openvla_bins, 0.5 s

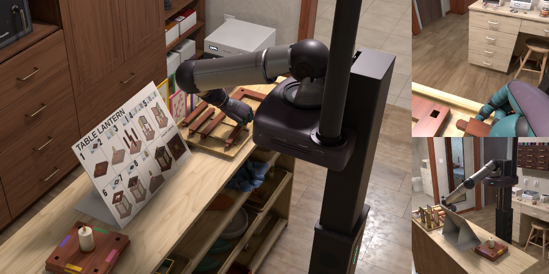R 147 -70 2174, 25 42 87, 87 29 -39, 9, tips 15 29 125, 16 62 126, 6 43 70, -10 40 62, -21 39 56. Base. Camera 2148, 0 -80 -60

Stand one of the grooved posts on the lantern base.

115 97 76 85 113 147 0 128 128 128 128 128 128 128 128 127 128 128 127 128 129 127 128 128 128
